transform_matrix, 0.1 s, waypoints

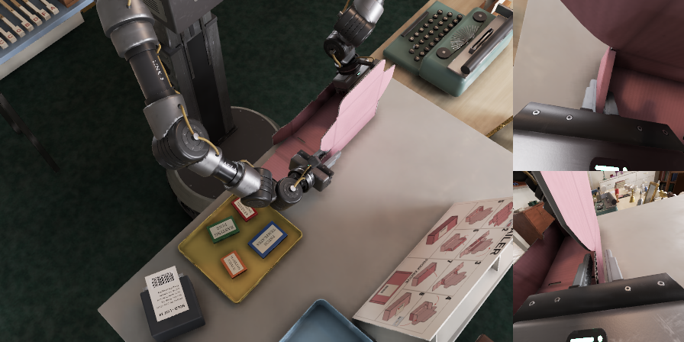R 551 -48 44, -4 97 -24, 100 4 -1, 23. L 498 154 21, 46 1 -89, 3 -100 0, 9. Camera 969 -687 1270, -38 32 -87, 72 69 -6
right matrix: 0.001 0.999 -0.036 0.551 0.244 0.035 0.969 -0.048 0.970 -0.010 -0.243 0.044; gripper: 0.023
left matrix: 0.889 0.030 0.458 0.498 0.027 -1.000 0.012 0.154 0.458 0.001 -0.889 0.021; gripper: 0.009

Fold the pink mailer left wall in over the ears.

right matrix: -0.004 0.999 -0.038 0.550 0.236 0.038 0.971 -0.051 0.972 -0.005 -0.236 0.044; gripper: 0.051
left matrix: 0.885 0.028 0.465 0.498 0.024 -1.000 0.014 0.154 0.466 -0.001 -0.885 0.021; gripper: 0.000
